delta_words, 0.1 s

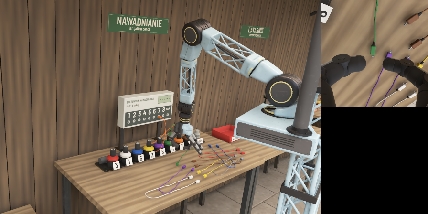R 188 756 1741, -2 100 8, 97 4 -25, 26, tips 0 -26 158, 30 125 157, 0 23 160, -30 125 157. Camera 868, 2 28 96, 100 -8 0

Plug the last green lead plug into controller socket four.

R right 9 down 11 near 17 tipnear 8 cw 2 close 1t500499500i500499500m500501500r500500500
